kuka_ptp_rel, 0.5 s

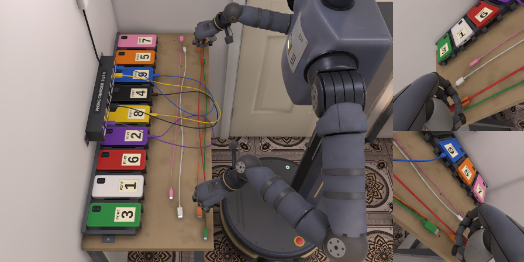R joints -27 21 20 123 19 -62 -9, 361 -413 47, 1 -25 -97, 100 3 0, 0, tips 17 41 107, 19 53 108, 6 46 62, -10 43 56, -22 42 51. L joints -7 62 -39 131 -1 -68 72, 357 291 46, 1 10 -100, -99 -13 -2, 0, tips 18 -41 106, 19 -53 107, 7 -45 63, -10 -43 56, -22 -42 51. Torso joints 820. Base. Camera 393 793 1144, 0 -58 -82, -100 0 0

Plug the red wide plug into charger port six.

R: PTP_REL {A1 -22.90, A2 -8.34, A3 4.64, A4 11.77, A5 0.70, A6 11.66, A7 -2.30}
R: SET_thumb({thumb_x -0.4, thumb_y 0.4, thumb_z -0.2})
R: SET_index({index_x 0.3, index_y -0.2, index_z -0.3})
L: PTP_REL {A1 -23.70, A2 15.81, A3 -0.51, A4 8.36, A5 -21.50, A6 3.52, A7 23.61}
